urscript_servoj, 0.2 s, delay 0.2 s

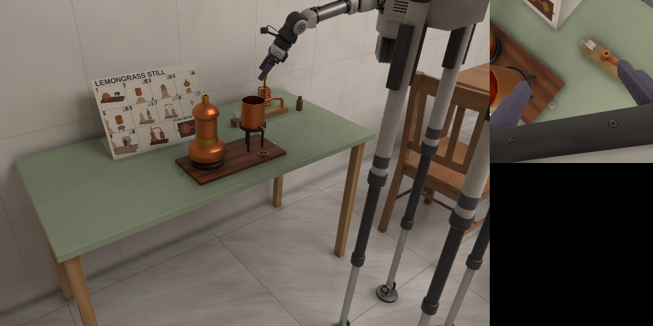R joints 55 106 -96 128 81 -47 -147, 699 140 981, 38 38 -84, 73 -68 1, 110. Torso joints 677. Base. Camera -444 1181 1493, 66 -55 -52, -64 -77 1
servoj([0.9627, 1.8466, -1.6736, 2.2312, 1.4163, -0.8247, -2.5730])
rq_move(0)
set_torso([0.677])
set_base([0.000, 0.000, 0.0000])

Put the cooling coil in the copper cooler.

servoj([1.0220, 1.8148, -1.7400, 2.1084, 1.2866, -0.8171, -2.4168])
set_base([0.000, 0.000, -0.0001])
